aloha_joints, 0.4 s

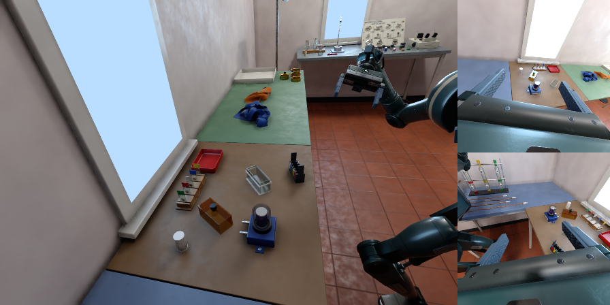R joints -8 53 55 127 -55 89 -43, 307 -308 304, 44 81 -38, 90 -37 25, 110. L joints 65 74 -13 139 83 -68 -141, 393 212 429, 84 -46 -27, -48 -88 2, 110. Torso joints 298. Base. Camera 632 441 603, 12 -83 -54, -99 -8 -10
[1.133, 1.293, -0.232, 2.419, 1.449, -1.188, -2.465, 1.00, -0.142, 0.931, 0.967, 2.222, -0.964, 1.552, -0.747, 1.00, 0.298, 0.000, 0.000, 0.000]

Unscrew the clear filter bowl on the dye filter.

[1.145, 1.283, -0.241, 2.417, 1.444, -1.197, -2.462, 1.00, -0.142, 0.931, 0.966, 2.217, -0.964, 1.553, -0.750, 1.00, 0.298, 0.004, -0.006, 0.014]
